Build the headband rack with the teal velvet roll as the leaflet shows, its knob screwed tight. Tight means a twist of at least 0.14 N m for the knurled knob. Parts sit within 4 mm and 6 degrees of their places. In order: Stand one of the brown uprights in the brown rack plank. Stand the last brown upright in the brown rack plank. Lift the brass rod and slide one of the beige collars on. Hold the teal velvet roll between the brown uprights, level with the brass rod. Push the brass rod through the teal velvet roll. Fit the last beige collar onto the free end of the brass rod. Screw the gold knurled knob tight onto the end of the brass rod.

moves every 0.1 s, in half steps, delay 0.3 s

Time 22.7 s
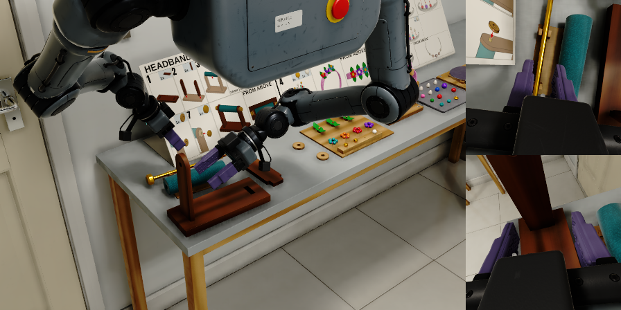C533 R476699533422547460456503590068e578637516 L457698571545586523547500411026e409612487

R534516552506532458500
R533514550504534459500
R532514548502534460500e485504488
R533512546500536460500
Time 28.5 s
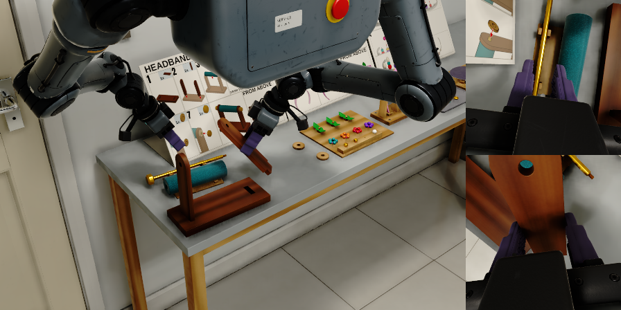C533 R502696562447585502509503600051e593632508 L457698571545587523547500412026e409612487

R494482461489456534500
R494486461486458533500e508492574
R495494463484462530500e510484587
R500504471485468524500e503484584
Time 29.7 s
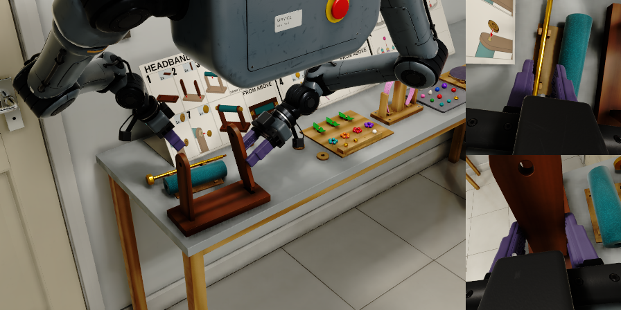C533 R499694545427549452448506585051e598627534 L457698571544587523547500412026e409612487

R503510501
R501510502
R500508500
R498506501
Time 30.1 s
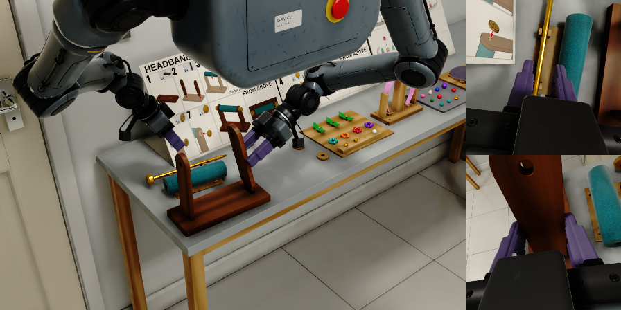C533 R499694545427548452448506585051e598627535 L457698571544587523547500412026e409612487

R497504502
R496502501
R494500502
R497502502499500506500
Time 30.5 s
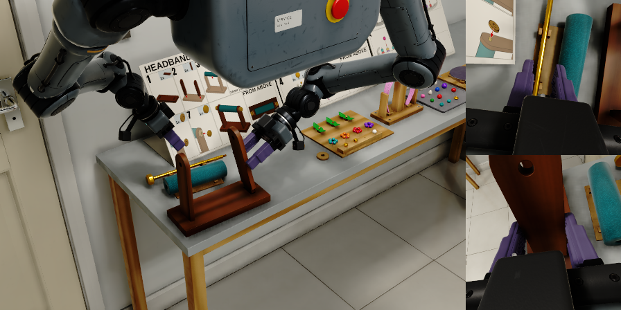C533 R499696546427548452448506585051e597627535 L457698571544587523547500412026e409612487

R504500502497500509500
R507500503498500511500
R508500502498500511500
R508500502498498511500
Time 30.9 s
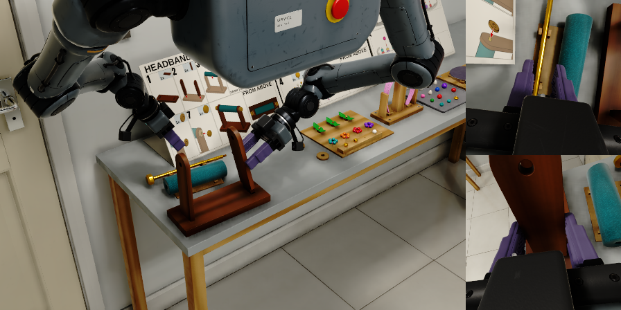C533 R499696546426547451448506585051e596628536 L457698571544587523547500412026e409612487

R508502502498498511500
R507502503498500511500
R508502502498500511500
R508502502498500508500e501496512
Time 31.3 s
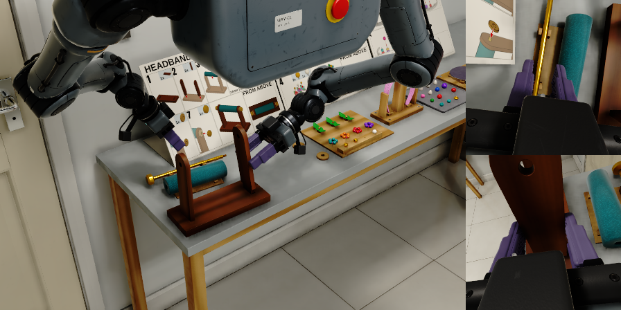C533 R501696546423539450447503585051e596627536 L457698571544587523547500412026e409612487

R506506501500500507500
R506508501499500506500e497496514
R506510501e498498511
R503510501e496500508
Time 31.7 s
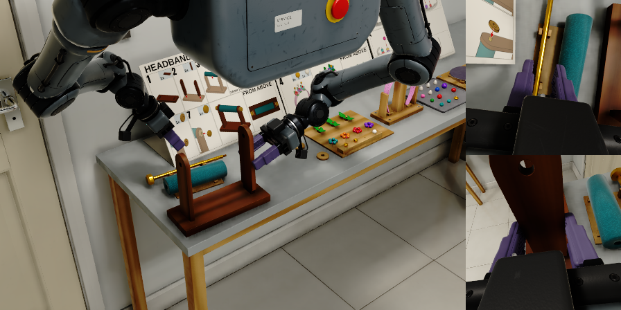C533 R502697547420533449447501585051e595627538 L457698571544587523547500412026e409612487

R502510499500500500500
R502510499
R500510500
R500510500
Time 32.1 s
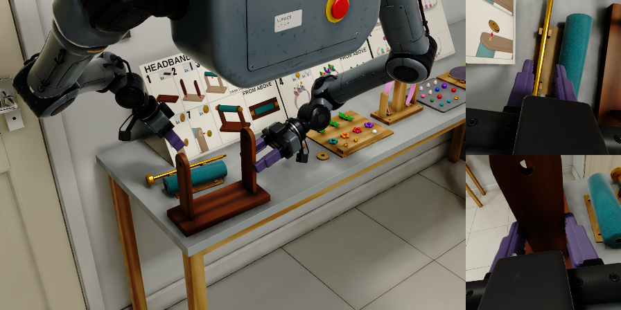C533 R503699547419531449447500585051e594627541 L457698571544587523547500412026e409612487

hold
hold
R500500500
hold
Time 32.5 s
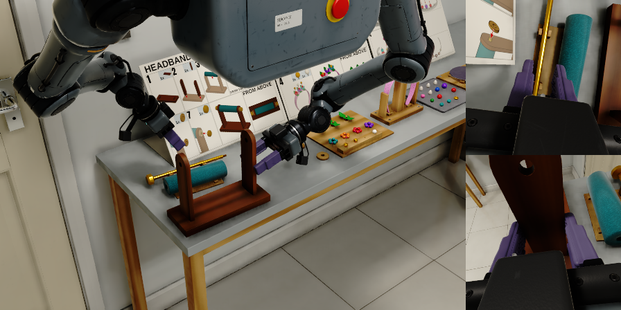C533 R503700547419530449447500585051e593627541 L457698571544587523547500412026e409612487

R500500500
hold
hold
hold
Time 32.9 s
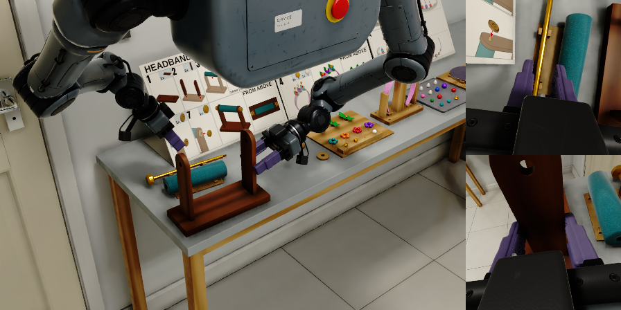C533 R503700547419530449447500585051e593627541 L457698571544587523547500412026e409612487

R500500500500500500517
hold
hold
hold
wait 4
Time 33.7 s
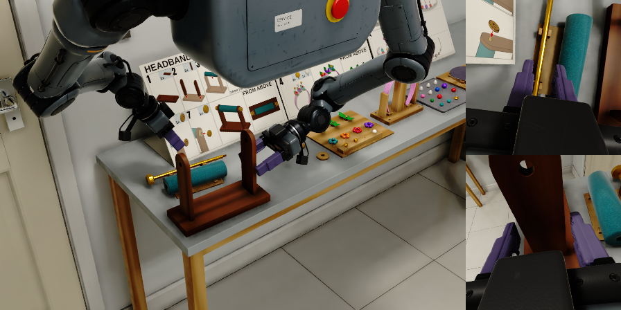C533 R503700547419530449447500585068e593627541 L457698571544587523547500412026e409612487

R511496505
R522492515502500499500
R538490532504500492500
R551492548509500485500
R554504563516500473500
